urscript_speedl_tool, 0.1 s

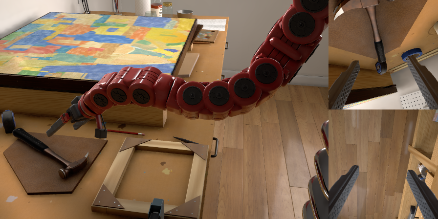R 492 402 1308, 0 100 0, -98 0 18, 80. L -290 559 926, -64 68 36, -64 -21 -74, 80. Camera 698, 0 47 88, 100 0 0

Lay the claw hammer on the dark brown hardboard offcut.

speedl(in_tool([0.000, 0.000, 0.000, 0.00, 0.00, 0.00]), a=5) # right
rq_move(0) # right
speedl(in_tool([0.000, 0.000, 0.000, 0.00, 0.00, 0.00]), a=5) # left
rq_move(0) # left
